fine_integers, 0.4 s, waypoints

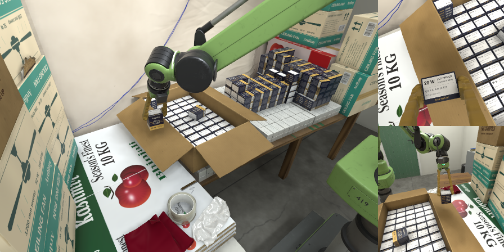R 515 -687 897, -8 -43 -90, -98 21 -2, 56. Camera 823 -48 1359, -47 -65 -59, -81 58 1
51534,-68658,89748,17368,-21535,4197,5572

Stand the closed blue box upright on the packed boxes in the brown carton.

39607,-68084,88561,19233,-20059,4528,5178
